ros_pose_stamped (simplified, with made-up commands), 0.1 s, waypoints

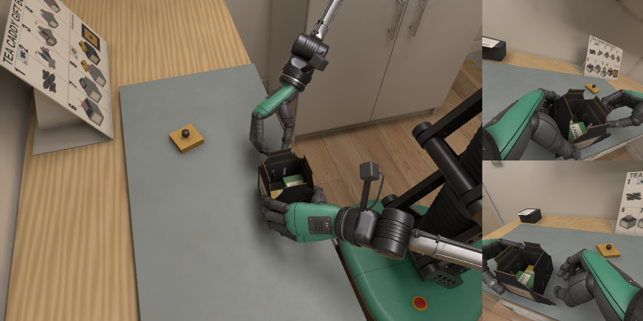R 508 -88 78, 1 61 -79, 100 -3 0, 18, tips 15 30 124, 21 63 125, 4 63 125, -12 64 121, -27 66 109. L 517 34 74, -1 -82 -57, -100 1 0, 90, tips 16 8 124, 21 -98 125, 5 -97 126, -12 -97 122, -28 -93 108. Base. Camera 713 454 742, -14 -62 -77, -97 25 -2
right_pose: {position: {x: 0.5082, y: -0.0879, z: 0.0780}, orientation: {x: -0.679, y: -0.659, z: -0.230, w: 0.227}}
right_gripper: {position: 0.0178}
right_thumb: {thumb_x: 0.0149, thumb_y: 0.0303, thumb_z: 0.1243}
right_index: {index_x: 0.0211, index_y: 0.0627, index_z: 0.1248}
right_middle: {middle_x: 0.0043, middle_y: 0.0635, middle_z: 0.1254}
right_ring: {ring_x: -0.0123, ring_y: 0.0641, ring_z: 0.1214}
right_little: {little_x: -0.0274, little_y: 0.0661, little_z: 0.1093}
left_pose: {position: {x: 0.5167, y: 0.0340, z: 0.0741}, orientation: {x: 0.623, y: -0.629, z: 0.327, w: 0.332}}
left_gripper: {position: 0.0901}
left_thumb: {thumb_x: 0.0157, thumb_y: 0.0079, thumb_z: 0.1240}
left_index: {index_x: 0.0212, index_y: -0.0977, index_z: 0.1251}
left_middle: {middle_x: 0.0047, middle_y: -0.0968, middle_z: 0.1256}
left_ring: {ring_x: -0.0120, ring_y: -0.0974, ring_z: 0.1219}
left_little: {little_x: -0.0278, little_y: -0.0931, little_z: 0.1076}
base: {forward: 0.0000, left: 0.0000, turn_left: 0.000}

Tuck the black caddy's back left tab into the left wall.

right_pose: {position: {x: 0.4759, y: -0.1083, z: 0.0996}, orientation: {x: -0.719, y: -0.640, z: -0.203, w: 0.183}}
right_gripper: {position: 0.0207}
right_thumb: {thumb_x: 0.0150, thumb_y: 0.0286, thumb_z: 0.1243}
right_index: {index_x: 0.0209, index_y: 0.0649, index_z: 0.1249}
right_middle: {middle_x: 0.0043, middle_y: 0.0650, middle_z: 0.1254}
right_ring: {ring_x: -0.0122, ring_y: 0.0657, ring_z: 0.1214}
right_little: {little_x: -0.0274, little_y: 0.0675, little_z: 0.1093}
left_pose: {position: {x: 0.5164, y: 0.0342, z: 0.0702}, orientation: {x: 0.626, y: -0.626, z: 0.325, w: 0.333}}
left_gripper: {position: 0.0779}
left_thumb: {thumb_x: 0.0146, thumb_y: -0.0052, thumb_z: 0.1271}
left_index: {index_x: 0.0212, index_y: -0.0918, index_z: 0.1271}
left_middle: {middle_x: 0.0041, middle_y: -0.0895, middle_z: 0.1252}
left_ring: {ring_x: -0.0125, ring_y: -0.0955, ring_z: 0.1222}
left_little: {little_x: -0.0278, little_y: -0.0930, little_z: 0.1076}
base: {forward: -0.0005, left: -0.0002, turn_left: 0.000}
